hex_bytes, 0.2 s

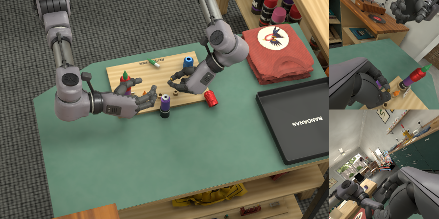R -23 1247 899, 61 23 76, 78 0 -62, 34, tips 15 22 124, 23 71 126, 5 72 125, -11 40 66, -27 37 60. L 62 1383 1021, -70 60 39, 26 -30 92, 0, tips 14 -39 124, 21 -56 125, 5 -45 64, -12 -42 58, -28 -39 52. Base. Camera 2321, 2 83 55, 100 -3 0

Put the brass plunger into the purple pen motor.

800800800800800800A548008008008008008008008008008008008008008008008D573878084685C7E1FFF800800800800800800800800800800800800800800800800800800
